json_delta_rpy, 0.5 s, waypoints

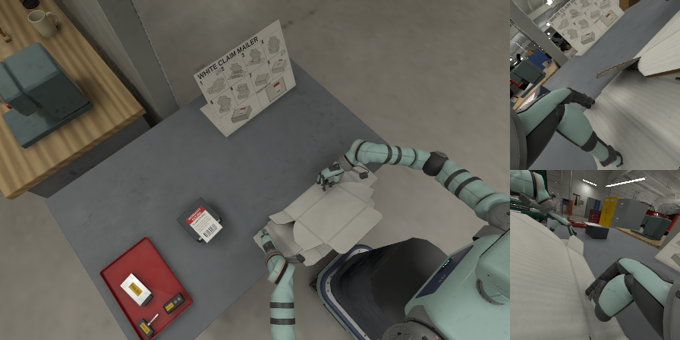R 530 -3 842, -33 43 -84, 69 71 9, 0, tips 17 37 68, 15 38 104, 5 37 62. L 517 291 813, 3 -14 -99, -98 17 -5, 81, tips 13 12 102, 18 -89 104, 4 -90 105. Base. Camera 462 416 1887, 27 -24 -93, -65 -76 0

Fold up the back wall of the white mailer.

{"right": {"position": {"x": 13.8, "y": -10.4, "z": 13.4}, "rotation": {"roll": 4.1, "pitch": 1.5, "yaw": 4.9}, "thumb": {"thumb_x": 0.0, "thumb_y": 0.1, "thumb_z": 0.0}, "index": {"index_x": 1.2, "index_y": -9.1, "index_z": -4.5}, "middle": {"middle_x": 0.0, "middle_y": 0.0, "middle_z": -0.1}}, "left": {"position": {"x": -1.1, "y": 0.1, "z": -18.1}, "rotation": {"roll": -0.3, "pitch": 1.6, "yaw": 0.2}, "grip": 0.92, "thumb": {"thumb_x": 0.8, "thumb_y": -6.5, "thumb_z": 1.3}, "index": {"index_x": 0.0, "index_y": 0.1, "index_z": 0.1}, "middle": {"middle_x": -1.6, "middle_y": 11.2, "middle_z": 2.9}}, "base": {"forward": -0.1, "left": 0.0, "turn_left": 0.0}}
